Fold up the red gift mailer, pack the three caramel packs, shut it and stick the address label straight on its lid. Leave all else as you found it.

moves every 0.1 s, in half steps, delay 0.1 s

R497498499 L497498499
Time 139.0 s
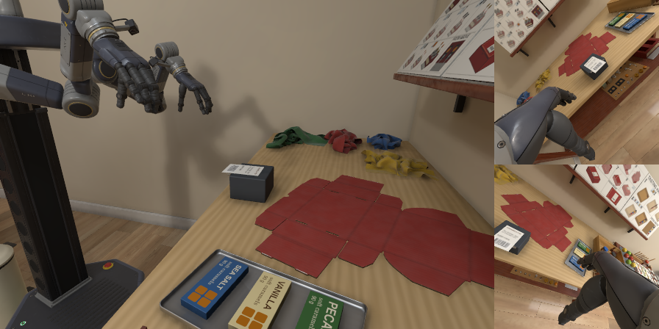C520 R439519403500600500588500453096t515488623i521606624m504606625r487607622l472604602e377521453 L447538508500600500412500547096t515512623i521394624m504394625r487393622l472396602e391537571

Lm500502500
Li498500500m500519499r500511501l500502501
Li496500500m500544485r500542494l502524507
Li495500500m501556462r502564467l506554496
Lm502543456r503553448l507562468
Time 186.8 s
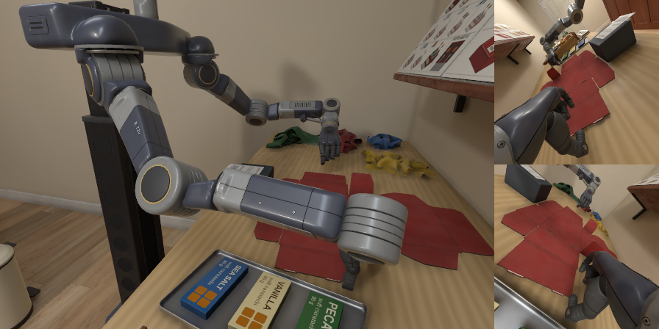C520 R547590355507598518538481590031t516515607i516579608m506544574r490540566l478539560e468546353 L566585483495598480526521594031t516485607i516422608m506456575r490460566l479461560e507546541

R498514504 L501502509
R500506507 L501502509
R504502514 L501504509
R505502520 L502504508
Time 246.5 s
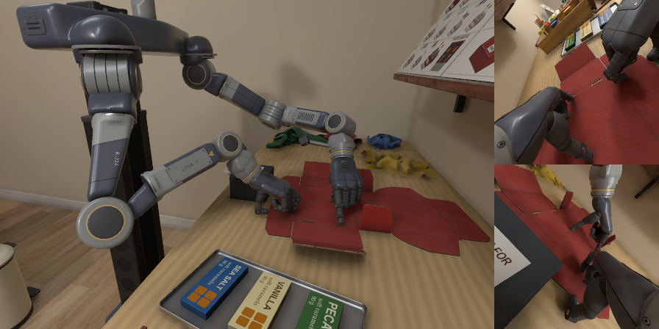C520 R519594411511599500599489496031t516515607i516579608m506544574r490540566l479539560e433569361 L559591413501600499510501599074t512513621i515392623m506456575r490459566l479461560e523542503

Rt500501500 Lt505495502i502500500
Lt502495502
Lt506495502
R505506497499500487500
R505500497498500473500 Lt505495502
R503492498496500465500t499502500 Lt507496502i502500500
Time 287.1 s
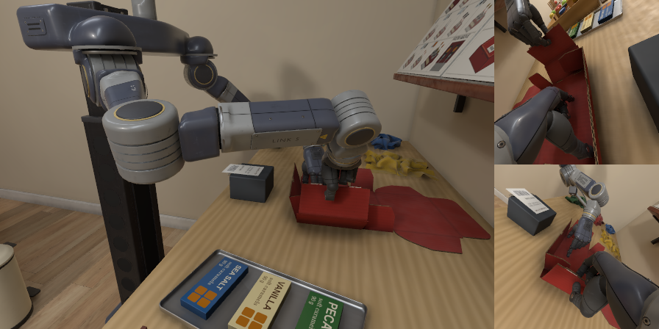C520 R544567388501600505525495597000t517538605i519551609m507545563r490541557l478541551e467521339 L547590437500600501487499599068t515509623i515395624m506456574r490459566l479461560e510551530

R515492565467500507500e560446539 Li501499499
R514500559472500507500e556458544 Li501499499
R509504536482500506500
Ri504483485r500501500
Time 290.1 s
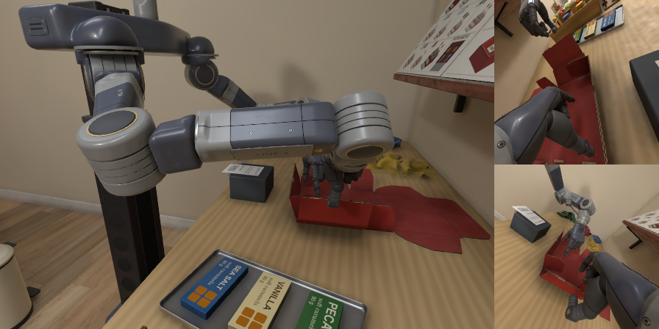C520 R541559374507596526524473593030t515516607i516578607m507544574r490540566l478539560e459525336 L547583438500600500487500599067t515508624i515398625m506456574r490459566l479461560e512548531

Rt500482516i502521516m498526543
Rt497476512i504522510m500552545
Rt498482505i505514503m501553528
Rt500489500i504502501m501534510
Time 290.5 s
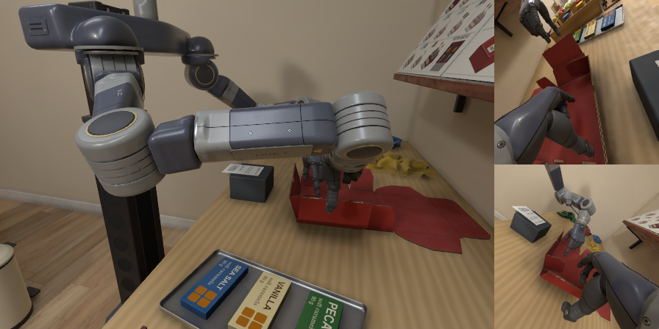C520 R541559374507596526524473593069t516499623i518600624m505565617r490540566l478539560e458525335 L547583438500600500487500599067t515508624i515398625m506456574r490459566l479461560e512548531

Rt500496499i504501500m501519500
hold
hold
hold
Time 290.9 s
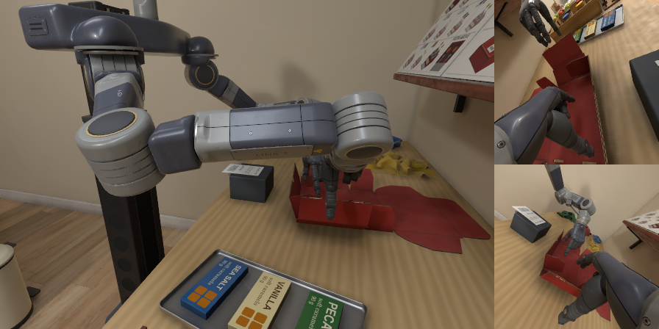C520 R541559374507596526524473593096t515488623i523605624m506605626r490540566l478539560e458525335 L547583438500600500487500599067t515508624i515398625m506456574r490459566l479461560e512548531

hold
hold
R499496531494504501500t500513501i500488501m500491500e501488497 L498472504t500491500i500508500
R502494559490510503500t500517501i500485501m500488500 L498444504t500488500i500512501
R501492569489512504500t500515501i500486500m500488500 L498434504t500489498i500512497
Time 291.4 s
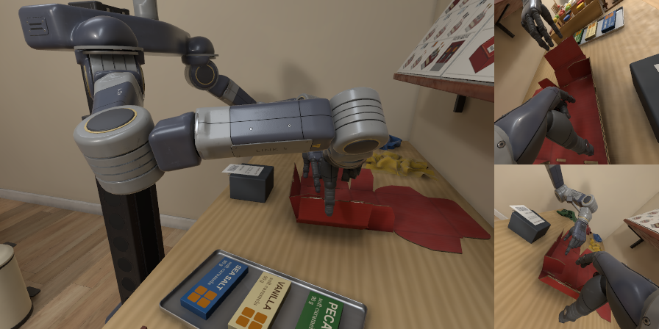C520 R541559378506597523527476593091t515494624i524599625m506602625r490540566l478539560e458524335 L547579438500600500487500599059t515504625i515403626m506456574r490459566l479461560e513547531

R500492567490514503500t500512500i500489500m500488500 L495438507497496499500t500491493i500511489
R500494567490514503500t500512500i500488500m500488500e513484502 L486452524495488499500t500489486i500512482
R500494567490512503500t500507500i500494500m500488500e521474504 L479468543494480497500t501488489i500508493
R501492569490512503500t500505500i500495500m500494500e525470507 L472486556493476495500t500488497i501509499m500500498r500500498l500500498e452520553
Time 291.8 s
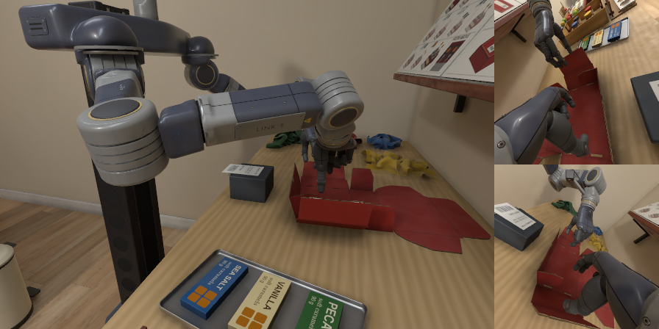C520 R541558392505599515537484592058t515511624i524582625m506586625r490540566l478539560e460521335 L545567441501600498480503598035t515489615i515420612m506456574r490459566l479461560e514544534

R501492569489514504500t500503500i500497500m500495500 L470502559491474496500t500498495i500501497m499500500r500501500l500501500
R503494568489514504500t500502500i500498500m500499500 L468508560491472496500t498501495m499500500
R502500566490512503500t501514498i500493499m500493498r500500498l501500498 L469506558491472496500t500503494m500500501r500500501l500500501
R501512562492512502500t500504500i500498500m500498500r500500499l501500500e538472522 L469506558491474496500i500498498
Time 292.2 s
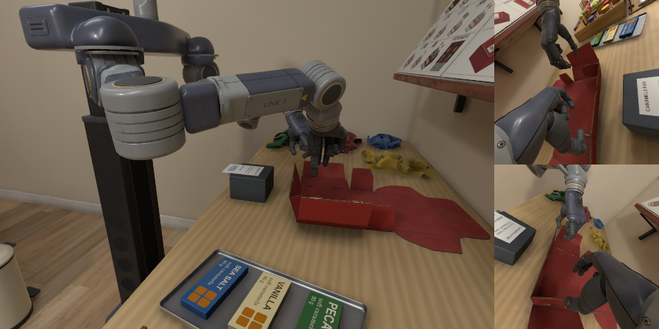C520 R542557407502600506546494588050t515515624i524579625m506581625r490540566l478539560e466514337 L538567454506599491460511591029t515484609i516423609m506456574r490460566l478461560e499551545

R502526555492512502500t501514498i499492499m500492499r500500498l500501498 L469508558493474495500
R501540541494508501500t499494501i500503501m500501501r500500501l500500501 L469506558493472495500
R499554526497504502500 L469508558491472496500e387530508
R498560513498502501500 L470514557494474497500
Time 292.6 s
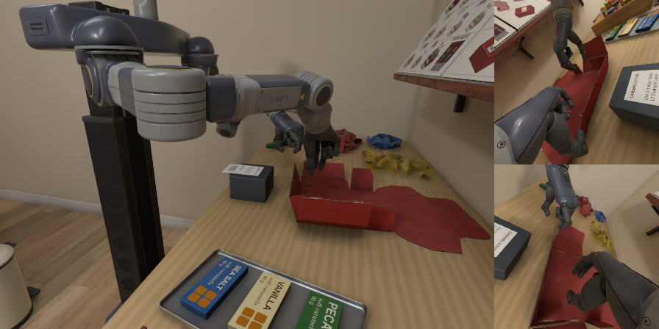C520 R543564418500600500552500585038t515522624i523575625m506576625r490540565l479539559e473510342 L532568467512598485443519580031t515484607i516422608m506456574r490460566l478461560e476561550

R498562504 L472520551494476497500e388500510
R497564499 L479534535496482498500e425452550
R497564499 L488552523500490500500e476412581
R500564500 L495562512502496503500e505422564
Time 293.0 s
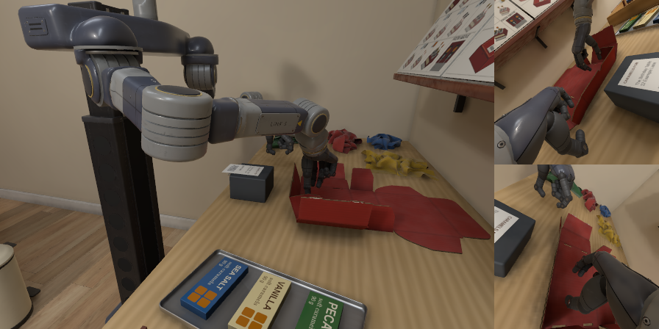C520 R542578419500600500553500585047t514516624i524578626m506578625r490540566l479539559e474517343 L527575476517597484431524569031t515484607i516422608m506456574r490460566l478461560e453559555

R500560500 L498560504502498503500e515454533
R497536499 L497536499e511480515
R497510499
L497498499500500500500
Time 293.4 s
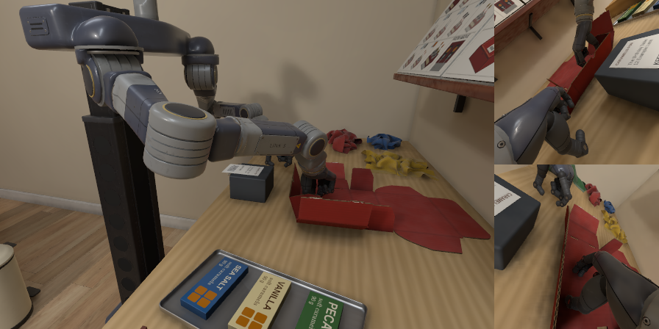C520 R543589419500600500553500585047t514516624i524578626m506578625r490540566l479539559e474524345 L527585477515598485430521568031t515484607i516422608m506456574r490460566l478461560e454547565

L498498501
L498500501
hold
hold
R499498498
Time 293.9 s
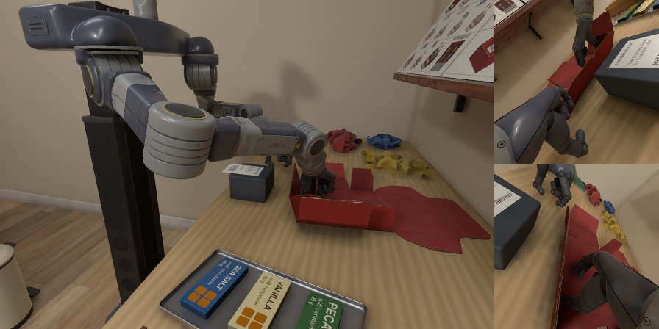C520 R543589419500600500553500585047t515516624i524578626m506578625r490540566l479539559e474524345 L527585477515598485430521568031t515484607i516422608m506456574r490460566l478461560e454547565

hold
R499498498
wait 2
R497512499t501497500i500502500m500502500 L541498495504500502500e571486507
R497524499 L584498488506500506500e621484501
R499526498m500502500 L585498476502498503500e607502482
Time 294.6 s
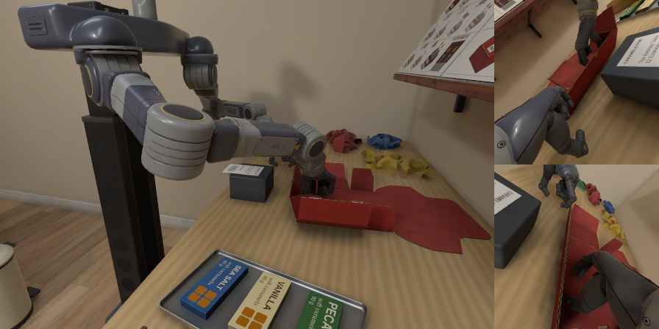C520 R543589419501600500553499585048t515515624i523578626m506579625r490540566l479539559e474524345 L533584477514598487430519569030t516484607i516422607m506456574r490460566l478461560e460546566

R498530497i500503500 L567498468500494500500e569530464
R495532496 L548498458500488500500e547552450
Ri500505500 L530500448500480500500e538558438
Ri500506500 L512502442502472499500e531560431
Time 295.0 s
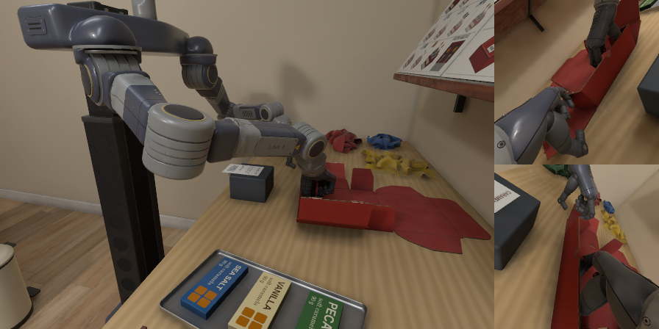C520 R543589419501600500553500585050t515513624i524577625m506579625r490540566l479539559e474525345 L546584469513598488425518564030t516484607i516422607m506456574r490460566l478461560e478551559

Ri500507501m500502501 L498500441502466499500e525562423
Ri500507501 L484498445502464499500i500499501e514558420
Ri500508501 L477498453499466498500e509546428
Ri500509501 L487498473499478498500e504526456
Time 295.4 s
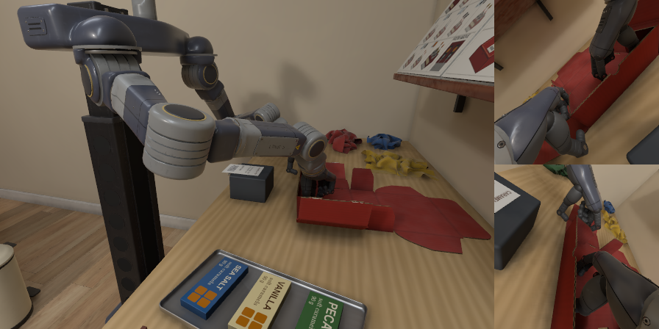C520 R543589419501600500553500585050t515513624i524577625m506580625r490540566l479539559e474525345 L545584457515598492412517543031t516484607i516421608m506456574r490460566l478461560e484564542

Rm501502501
Ri500509500 L500500500
Rt501499501i500510500 Li500500499
hold
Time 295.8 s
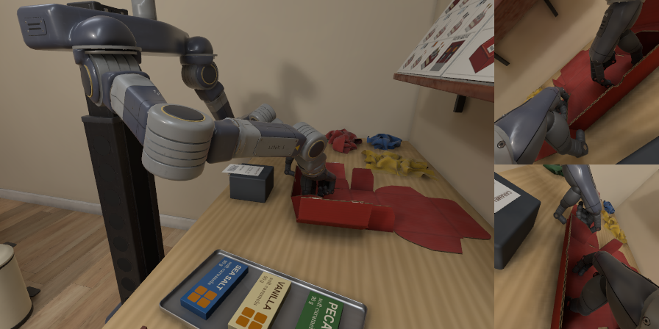C520 R543589419501600500553499585051t515514624i523580625m507580625r490540566l479539559e474525345 L544584455517598493409518537031t516484607i516421608m506456574r490460566l478461560e484567537

Ri501506500
Rt500500501i501503500m500503501 L501500497
Rt500501501i500503500m500502501 L501502497
Rt500506500i500497500m499499500r500500499l500500499 L502502499
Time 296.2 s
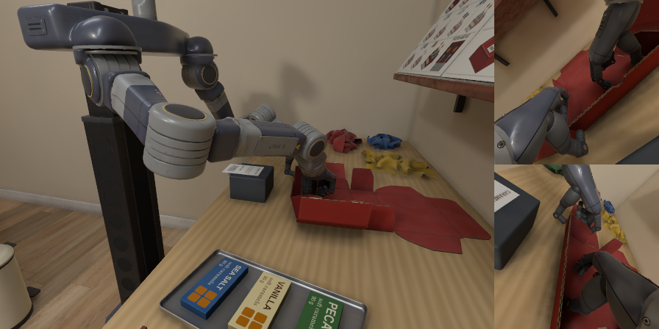C520 R543589419501600500553500585054t515513624i524585625m507579625r490540566l479539559e474525345 L544584455517598493409518537031t516484607i516421607m506456574r490460566l478461560e484567537

Rt500511499i499494500m499496499r500500497l500500498
Rt501517498i499491500m499493499l501500497
Rr500500497
Rt501514499m500498500r500500497l501501497 L500498496504498507500t501496499i501505500
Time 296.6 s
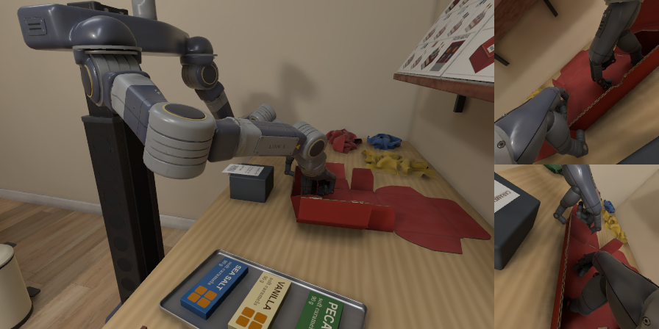C520 R543589419500600500553500585051t515514624i524586625m506574624r490540563l479539557e475524345 L544585455517598493409518537031t516484607i516421607m506456574r490460566l478461560e484567537

Rt501511499i500492500m500502500 L497494488508494518500
Rt501507500i500493500m500504501r500500497l500500498 L495494484508494521500
Rt500506500i500494500r500501497l500500498 L494496485t501496500i501505500
Rt500504500i500495500m500503501r500501498l500501498 L496498489t500501500i500505500
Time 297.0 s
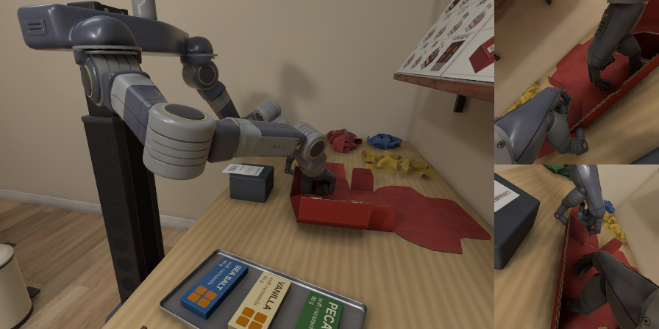C520 R543589419500600500553500585052t515514624i524585625m506576624r490540560l479540554e474525345 L543584453506600498406506535025t516481606i517426607m506456574r490460566l478461560e491566532

Rt500504500i500496500r500502500l500501500 L496500489i500505500
Rt500503500m501503500r500501502l500500502 L496500489i500505500
L497500490i501505500
Rr500499502l500499502 L496500493i500500501
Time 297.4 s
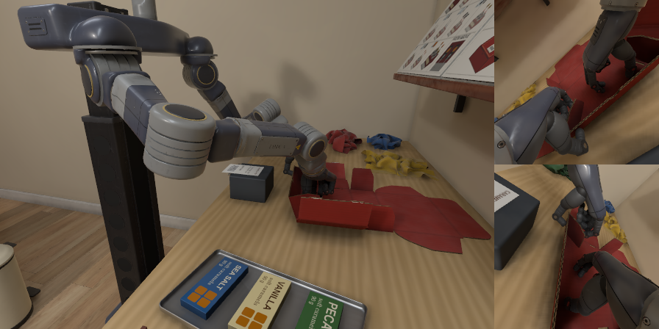C520 R543589419500600500553500585053t515513624i524585625m506577624r490541560l478540554e474525345 L542583450506600497406506535024t516482607i517432608m506456574r490460566l478461560e493566530

Rt500505500m500501500 L497500495t500495499i500503498m500500499r500500499l501500499
Rt500508500i500495500m500499500r499500500l501500500 L498500497t501492498i501505497m500500497r500500497l501500497
Rt500509500r500501498l501501498 L499500498
Ri499494500m500498500 L499500498t501494499i501505498m500500497r500500497
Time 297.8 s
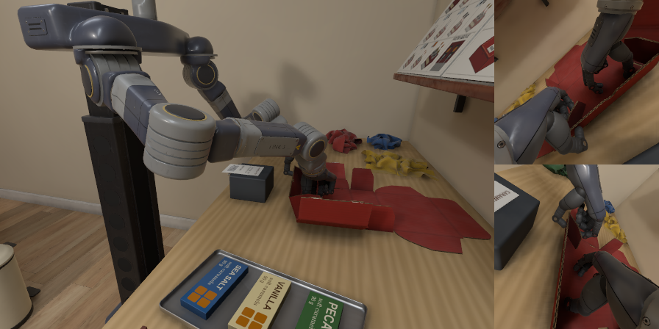C520 R543589419500600500553500585053t515513624i524584625m507578624r490541561l479540556e474525345 L541583449506600498406506535017t516478606i518436606m506456573r490460564l479461558e494566529

Rr500501497l500501498 Lt500497500i500501500m500500497r500500497l501500497
Rl500501498 Lt500494499i500504500m500500497
Rt500508500i500495500 Lt501494499i501504500m500500497r500500497
Rt501507500m500501500 Lt501493498i501506499m500500497r500500497l500500498
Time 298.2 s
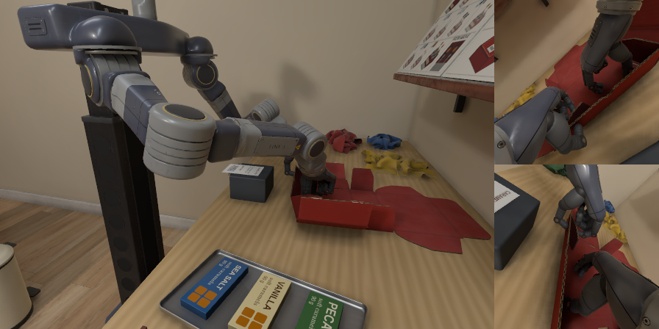C520 R543589419500600500553500585052t515513624i523585625m507576624r490542558l478541553e474525345 L541583449506600497407506535011t516473605i518439605m506456569r491460561l480461555e493566529

Rt501506500 Lt501493498i501506498m500500497l500500498
Ri500496500r500500501l500499501 Lt501493497i501505498m500500497r500499497l500500498
Lt501493497i500505498m500500497l500499498
R500500500500500500500t500506500 Lt501493497i500504498m500500497r499499498
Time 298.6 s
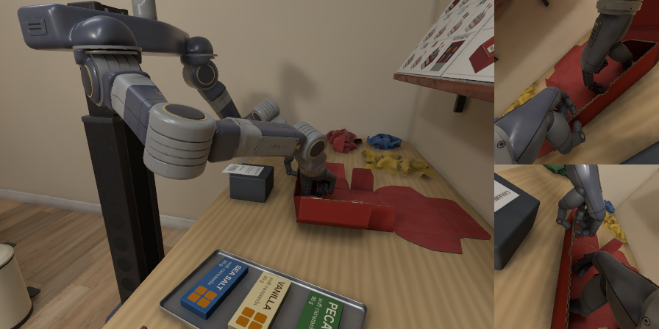C520 R543589419500600500553500585053t515513624i524585625m507577624r490542558l478541553e474525345 L541583449506600497407506535002t517468605i520445604m506455566r491460558l479461553e493566529

Rr500500501l501500501 Li501504498m500500497r499499499
Ri500496500 Lt501488495i502512496m500500498r499499499l500499499
Lr500498499
Lt501489494i502513495
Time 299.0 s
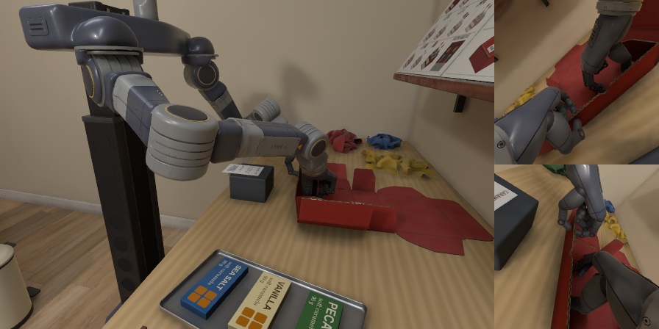C520 R543589419500600500553500585046t515518624i524581625m507577624r490542560l479540554e475525345 L542583449506600497406506535001t518466606i519445605m506455563r490459556l479459551e494566529

Lt501487492i502514493l500499500
Rt500498501m500502501l500500501
R497512499i500500501r500499501 L496506500
R493526500t500497501r500499502l500499502 L492506498504500502500
R492532498r500499503
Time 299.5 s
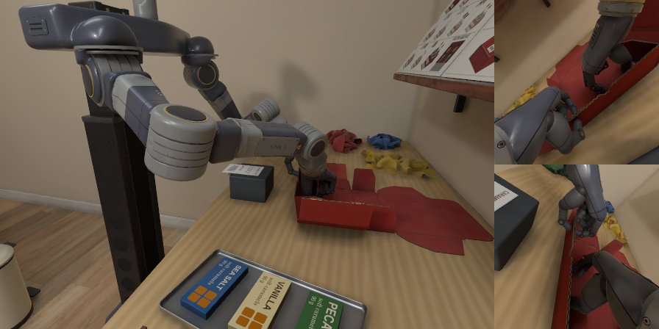C520 R543589419501600500554500584046t515518624i523580625m507578625r490541560l479540555e474525345 L541583449506600497406507534001t518466606i520445606m506455563r490457556l478458551e493566529

Rt501497500l500499502 L496508498502502503500
Rm500501500r500500502
Rl501500502
Ri501502500r500500501
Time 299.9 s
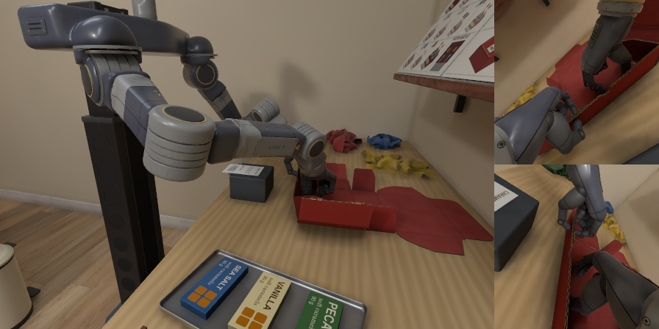C520 R543589420501600500554499584047t514517624i523579625m506578625r490541563l478539557e474525346 L541583449506600498406506534001t518466607i520445606m506455563r490457556l478458551e494566529

Rr500500501 Lt501488494i502512493
L498506497t500494497i500506497
L503506494501504502500t500501500i501500500
Rr500500501 L506506494t500502500i500498501
L504506500t500504501i500497501
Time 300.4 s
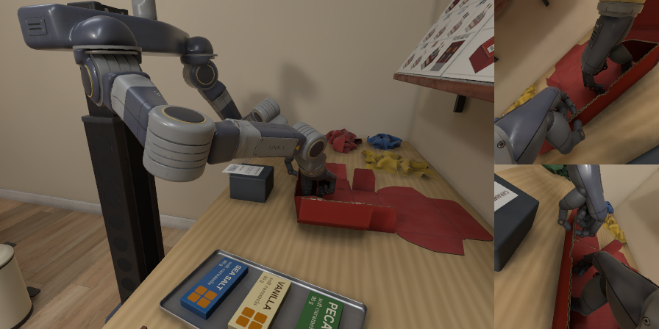C520 R543589420501600500554499584047t514517623i523579625m507579625r490541564l479539558e474525346 L542583449506600498407506535001t518466607i519445606m506455563r490457556l478458551e495566528

L507504505t501504500i500496500
L509502511t500509499i499488500m500501504r500502502l500501501
L511500515t498517499i497478500m500502505r500502506l501502505
L512502516t496517501i497480501m500501510r500500505l500501503
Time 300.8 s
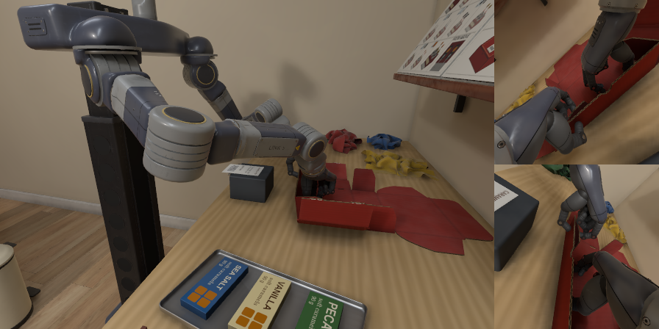C520 R543589420501600500554499584047t514517623i523580625m507579625r490541565l479539558e474525346 L543584450505600498407505536010t518472607i519440606m506455563r490458556l478458551e494565529

L511504519t497514501i498489501m500501510r500501503l501502506
L511502519t499503501m500499509r500500502
L506504526498510492500t501497499m500500503r500500503
L502508536492526482500t501496499r500499503l500500502e427506557
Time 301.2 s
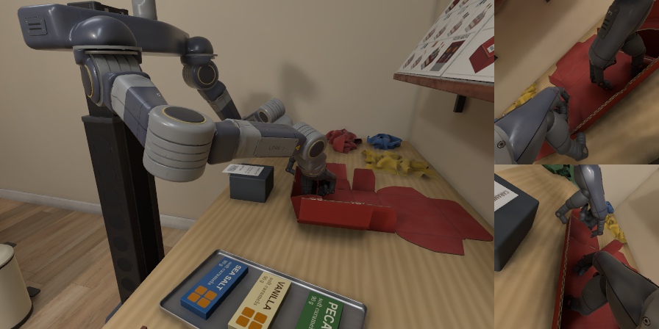C520 R543589420501600500554499584047t514517623i523579625m507579625r490541565l479539558e474525345 L545584454505600498407505536035t515489608i516421608m506457574r490459562l479461557e492565532

L502502538490532483500m500500499r500500502e430494566
L503496537495528491500r500500502l500500501e465476560
L506478534499528498500r500501501
L506452531500534500500r500501501
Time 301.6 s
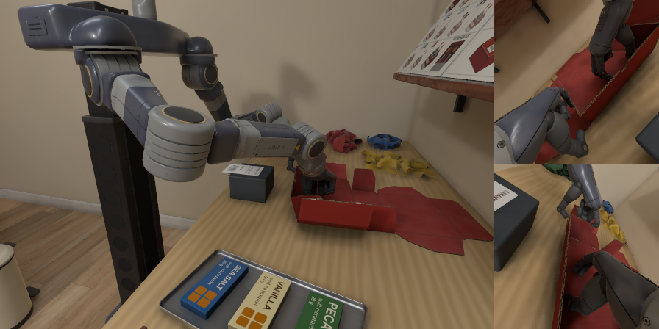C520 R543589420501600500554499584047t514517623i523579625m507579625r490541565l479539558e474526345 L546584462514599491417517554031t516485607i516421608m506457574r490459565l479461559e480564544

L514454531496540500500
L525476539490548499500
L536492546485552497500
L540496549482552497500e499480514
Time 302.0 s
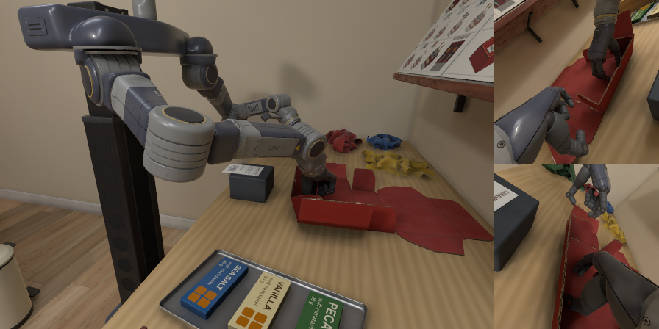C520 R543589420501600500554499584047t514517623i523579625m507579625r490541565l479539558e474526345 L549576469511598484438519576031t516485607i516421608m506456574r490460566l479461559e482550557

L542494548481552495500
L542494548481556495500
L542494548481558495500
L542494548481558495500
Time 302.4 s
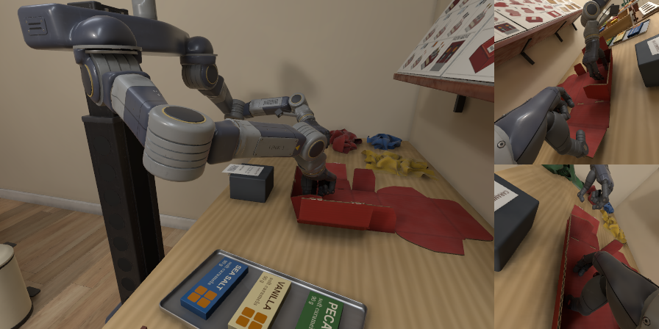C520 R543589420501600500554499584047t514517623i523579625m507579625r490541565l479539558e474525345 L558575480505594468473532591031t516485607i516421608m506456574r490460566l479461559e486548557

L539506540480554493500
L530530520476544495500
L518542503478530499500
L509528499
